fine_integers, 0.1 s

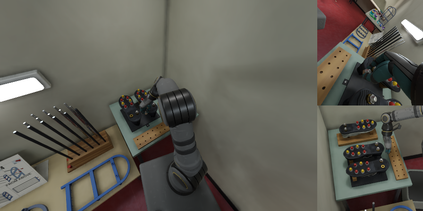R 435 78 957, 0 -1 -100, -2 100 -1, 5, tips 13 27 104, 13 52 105, 6 37 54. Base. Camera 14 134 1490, 63 -21 -75, -32 -95 0
43481,7828,95677,-246,31366,-121,493,1289,2715,10443,1321,5227,10509,581,3709,5363,0,0,0

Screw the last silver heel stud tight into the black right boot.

45083,13370,97144,-3383,31147,6,0,1386,3996,9993,1487,4094,10139,577,3711,5353,-4,3,0
